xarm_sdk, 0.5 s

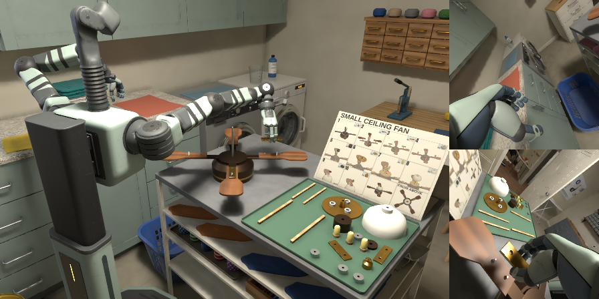R 560 -390 174, 1 -1 -100, -83 -55 0, 21, tips 13 22 104, 20 56 105, 5 56 105, -8 36 47. L 425 332 283, 0 0 -100, -99 -17 0, 48, tips 13 -9 104, 17 -70 106, 4 -70 105, -10 -71 103. Base. Camera -633 -878 712, 78 47 -42, 51 -86 -1
right.set_servo_cartesian([559.9, -389.9, 173.8, 179.9, -0.8, -56.3])
right.set_gripper_position(222)
right.move_thumb(13.0, 22.4, 104.1)
right.move_index(20.0, 56.0, 105.4)
right.move_middle(5.0, 56.0, 105.2)
right.move_ring(-8.3, 35.6, 46.7)
left.set_servo_cartesian([425.3, 331.8, 282.5, -179.8, -0.1, -80.4])
left.set_gripper_position(506)
left.move_thumb(12.7, -9.1, 104.3)
left.move_index(17.3, -69.9, 105.6)
left.move_middle(3.5, -69.5, 105.2)
left.move_ring(-10.5, -70.6, 102.6)
base.move(0.0, 0.0, 0.0)

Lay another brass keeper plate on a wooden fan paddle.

right.set_servo_cartesian([560.8, -386.0, 161.7, 180.1, -0.5, -60.4])
right.set_gripper_position(67)
right.move_thumb(14.5, 38.2, 99.5)
right.move_index(18.8, 48.1, 102.9)
right.move_middle(5.3, 49.2, 101.9)
right.move_ring(-8.3, 35.2, 47.0)
left.set_servo_cartesian([425.5, 330.8, 282.6, -179.7, -0.1, -80.4])
left.set_gripper_position(508)
left.move_thumb(12.6, -8.8, 104.1)
left.move_index(17.9, -70.3, 104.8)
left.move_middle(3.3, -70.0, 105.7)
left.move_ring(-10.4, -70.7, 102.6)
